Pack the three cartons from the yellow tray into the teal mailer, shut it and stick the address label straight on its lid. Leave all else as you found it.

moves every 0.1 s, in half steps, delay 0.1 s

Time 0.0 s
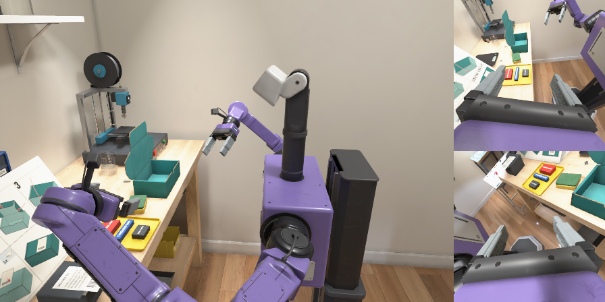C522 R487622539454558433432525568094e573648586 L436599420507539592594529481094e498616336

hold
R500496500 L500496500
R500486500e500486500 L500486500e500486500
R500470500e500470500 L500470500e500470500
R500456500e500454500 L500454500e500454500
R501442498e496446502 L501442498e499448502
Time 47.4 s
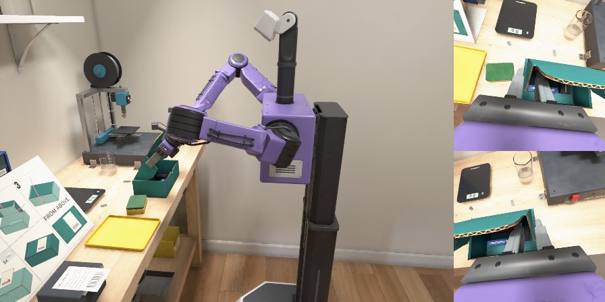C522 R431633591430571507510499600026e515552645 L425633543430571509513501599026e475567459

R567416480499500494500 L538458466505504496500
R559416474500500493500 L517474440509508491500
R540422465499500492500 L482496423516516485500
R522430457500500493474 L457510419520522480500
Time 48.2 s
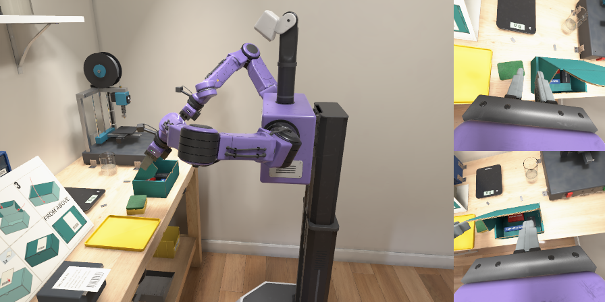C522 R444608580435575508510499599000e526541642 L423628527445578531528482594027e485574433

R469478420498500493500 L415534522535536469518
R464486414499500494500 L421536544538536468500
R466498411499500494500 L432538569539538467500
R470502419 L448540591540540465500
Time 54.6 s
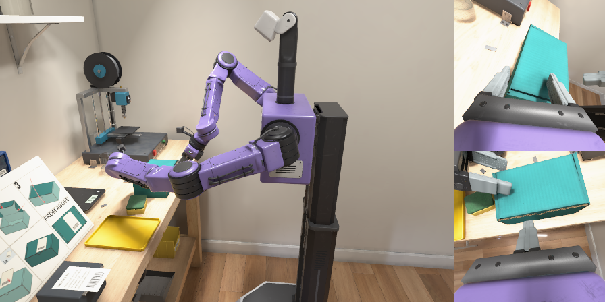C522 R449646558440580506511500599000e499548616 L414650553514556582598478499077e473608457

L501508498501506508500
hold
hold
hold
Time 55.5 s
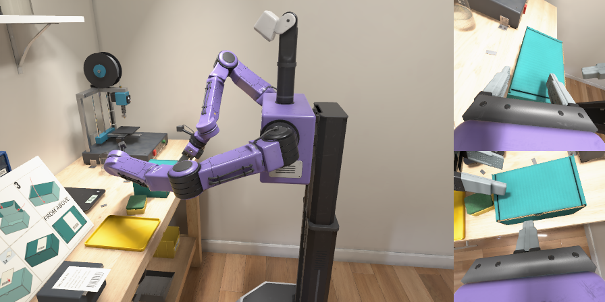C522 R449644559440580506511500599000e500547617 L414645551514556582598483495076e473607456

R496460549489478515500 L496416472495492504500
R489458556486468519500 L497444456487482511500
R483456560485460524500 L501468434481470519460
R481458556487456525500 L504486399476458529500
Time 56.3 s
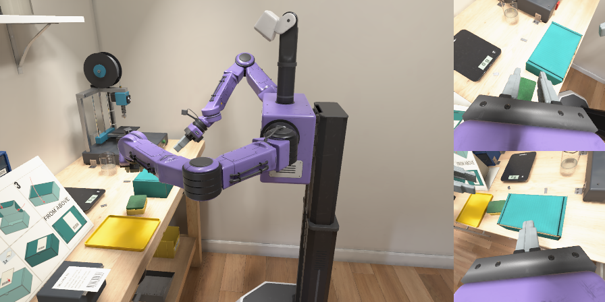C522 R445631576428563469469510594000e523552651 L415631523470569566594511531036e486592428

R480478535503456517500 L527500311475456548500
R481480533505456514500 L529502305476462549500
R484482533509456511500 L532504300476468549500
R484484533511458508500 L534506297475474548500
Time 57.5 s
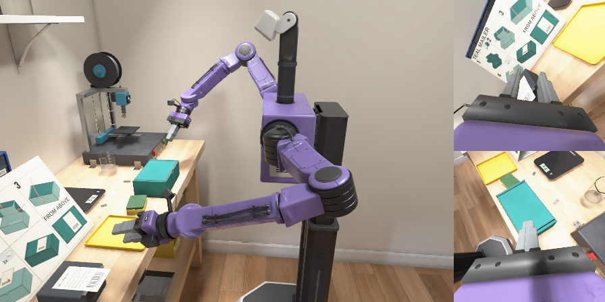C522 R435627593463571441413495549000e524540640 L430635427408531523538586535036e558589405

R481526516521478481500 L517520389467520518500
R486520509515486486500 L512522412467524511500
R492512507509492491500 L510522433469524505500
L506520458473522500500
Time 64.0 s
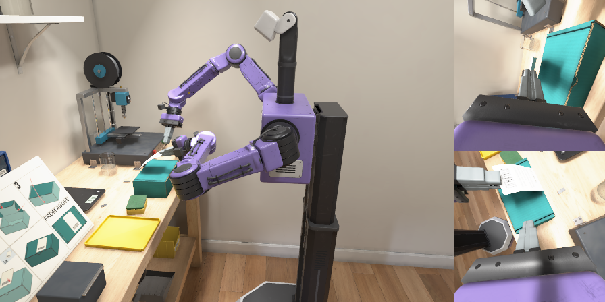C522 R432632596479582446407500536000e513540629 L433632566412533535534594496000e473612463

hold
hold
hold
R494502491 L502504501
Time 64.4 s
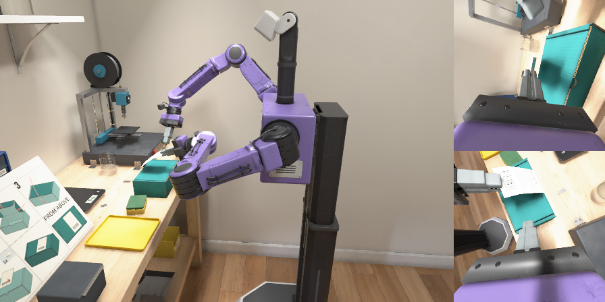C522 R432632596479582446407500536000e513540629 L433632567412533535534594496000e473612464

R486506475 L504508501
R470512446 L504520501
R459520420 L504530501
R448524402 L510540500
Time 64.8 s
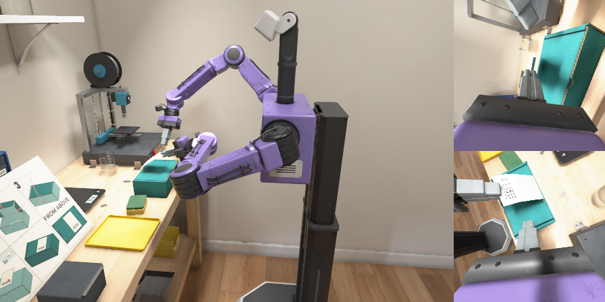C522 R429633591480582446407500536000e511541627 L433634567412533535534594496000e473613464

R444526394 L516546499
R445530395 L518546499
R451534405 L517544497
R465544430 L511532498e507518500
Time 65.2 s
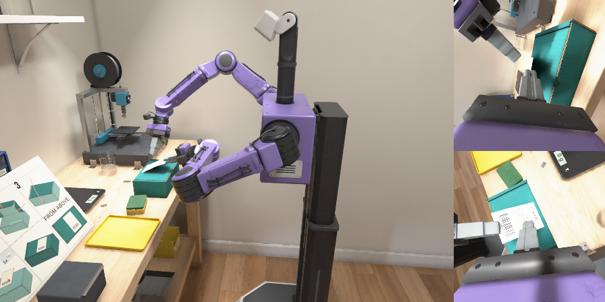C522 R419638573480582446407501536000e501546617 L436641567412533535534594496000e474616465

R477552456 L508522499e507516500
R489558482
R495556494 L502504501
R498542499
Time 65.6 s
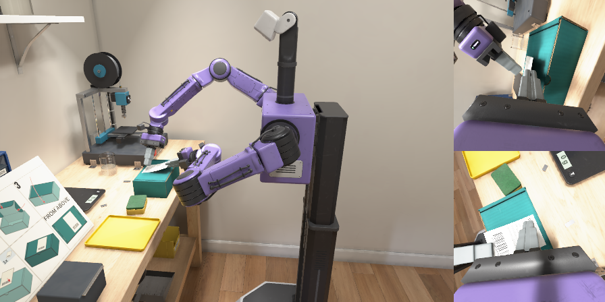C522 R415647566480582446407501536000e494553611 L437645567412533535534594496000e475618465

R500526500
hold
R500514500
hold
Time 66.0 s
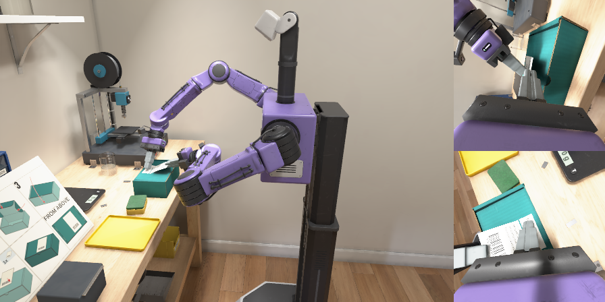C522 R415650566479581446407500536000e493556611 L437645567412533536534594496000e475618464

hold
L503498500500500500516
hold
L510496500
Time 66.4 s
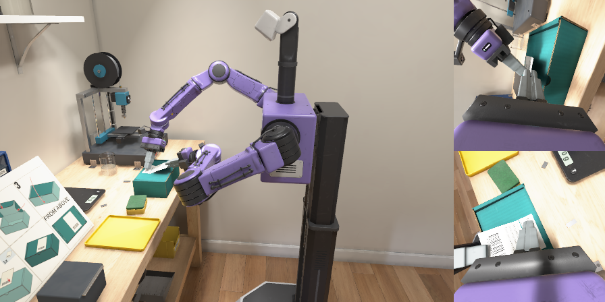C522 R415650566479581446407500536000e493556611 L437645567412533536534594496016e475619464

L521494498
L538492496
L549488491500498500540
R500504500 L541486481500494500540
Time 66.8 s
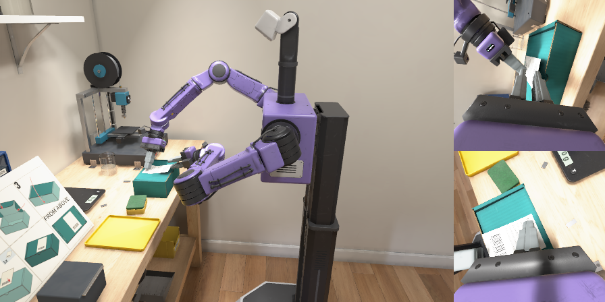C522 R415650566479581446407500536000e493556611 L442644566412533536533594496031e475618465

R503494500 L522482464499490504540
R516482499 L496476438499484509538e501486468
R531472498 L483470415501480513500
R550474497 L478464402499476514500
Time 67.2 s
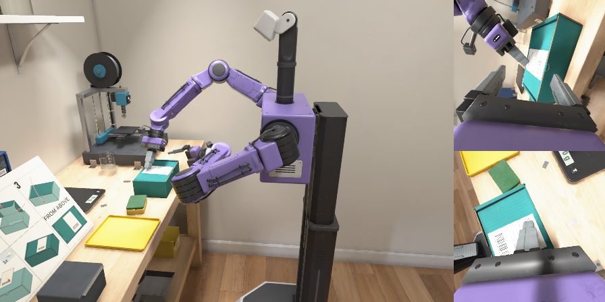C522 R416648566480582446407500536000e493555611 L445640559409530530531595498094e474616463

R556490494 L477462396501474516500
R542514496 L475464402499474514500
R520530497 L475470415499476514500e509478454
R503534500 L481480441
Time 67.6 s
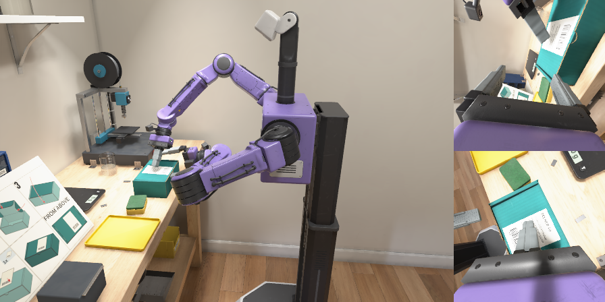C522 R424647565479582446407500536000e498549613 L441634542404522517523597502094e475611453

R498530499 L489490465498490506500
R500518500
hold
hold
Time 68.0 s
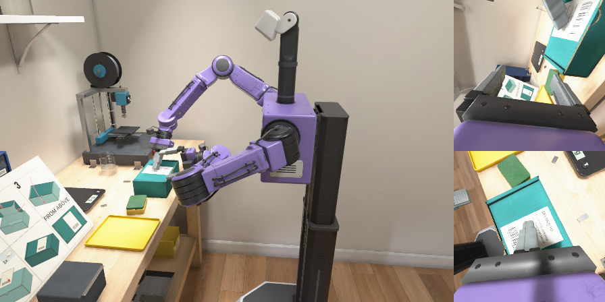C522 R424650565478581446407499536000e496551614 L440632536402518511519598503094e476609449

R503514500
R501502498
R506490499
R521478498
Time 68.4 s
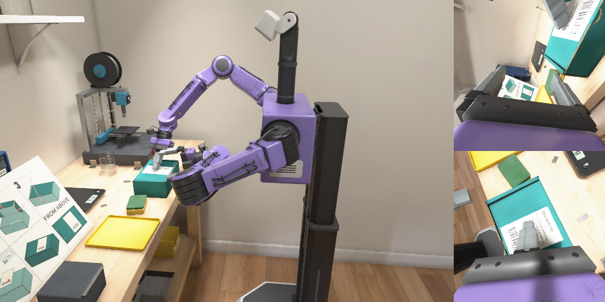C522 R424650565479582446407500536000e497551614 L439632536402518511519598502094e476609449

R540470497
R552478496
R551494498
R534518498
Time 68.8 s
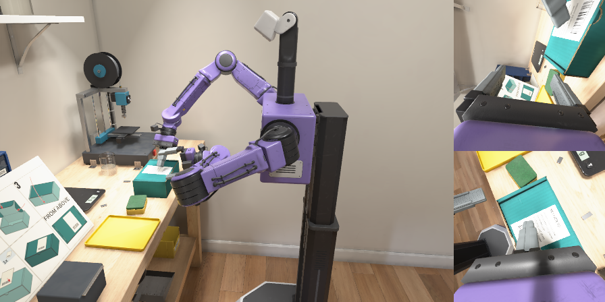C522 R431646564479582446407500536000e500546614 L439632536402518511519598502094e476609449

R514534498
R502536497
R500528497
hold
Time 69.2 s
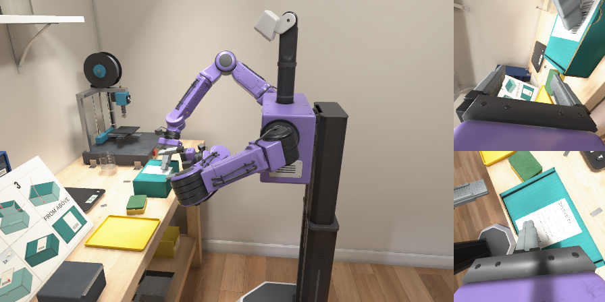C522 R433650564479582446407500536000e500547616 L439632536402518511519598502094e476609449

hold
hold
hold
hold
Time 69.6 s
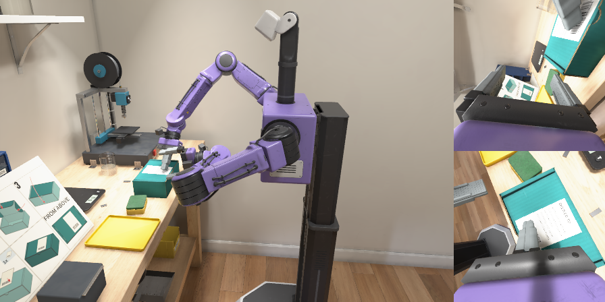C522 R433650564479581446407500536000e500547616 L439632536402518511519598502094e476609449

L497500500
hold
L494500501
L493502500
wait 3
R501502498 L497498500
R501486498 L496494499
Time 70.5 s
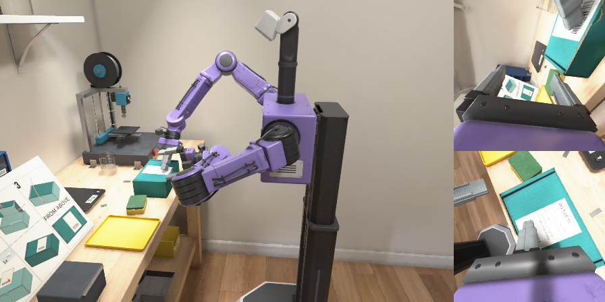C522 R433650564479581446407500536000e500547616 L439632536402518511519598502094e476609449

R502460501 L497486498
R505434506500500500540 L500476493
R520424527500500500540 L503468490
R538430550500500500540 L503466490
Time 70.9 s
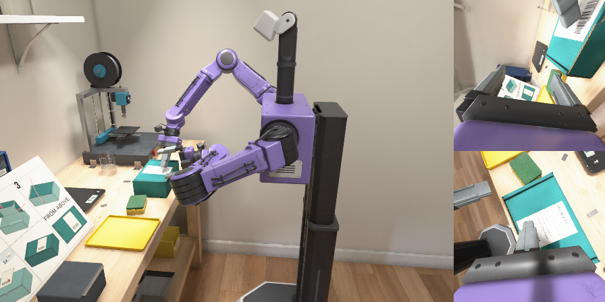C522 R433645564479582446407500536006e503543616 L438630536402518511519598502094e476608448

R552440578500500500540 L500466490
R563448593500498500540 L499468492
R567452598500498500519 L499468492
R566456593 L499470492
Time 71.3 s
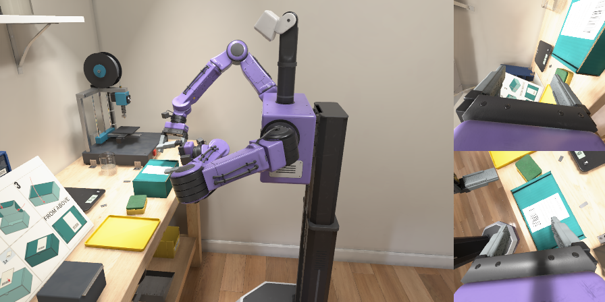C522 R441634575479582446407500536086e515535622 L438624534402518511519598502094e476605446

R551466572501500498500 L499476492
R535478548 L499484494e504502495
R517490525 Le502504497
hold
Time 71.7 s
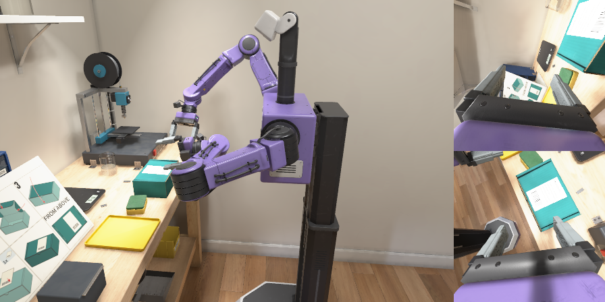C522 R451627588479582446407500536094e527531628 L438620533402518511519598502094e477603444

hold
hold
hold
hold
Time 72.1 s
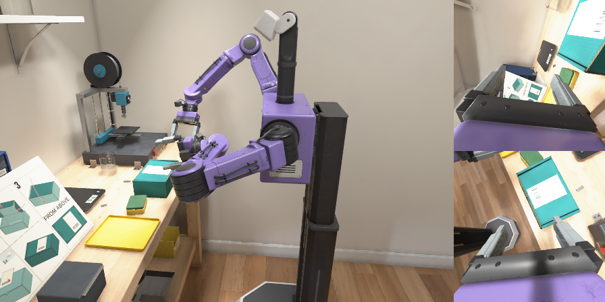C522 R451627589479582447407500536094e528530628 L438620533402518511519598502094e477603444

hold
L503500500
hold
hold
hold
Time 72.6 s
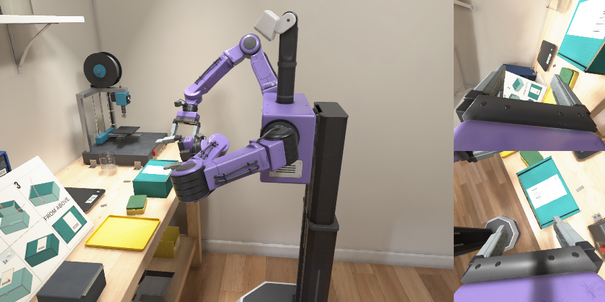C522 R451627589479582447407500536094e528530628 L438620532402518511519598502094e477603444

hold
hold
hold
hold
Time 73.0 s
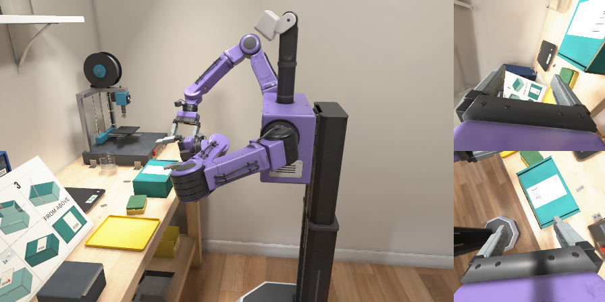C522 R451627589479582447407500536094e528530628 L438620533402518511519598502094e477603444

hold
hold
hold
hold
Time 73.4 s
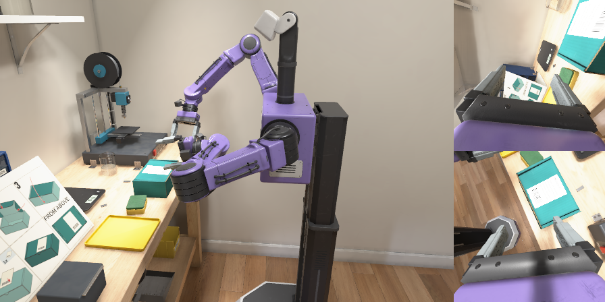C522 R451627589479582447407500536094e528530628 L438620533402518511519598502094e477603444

done
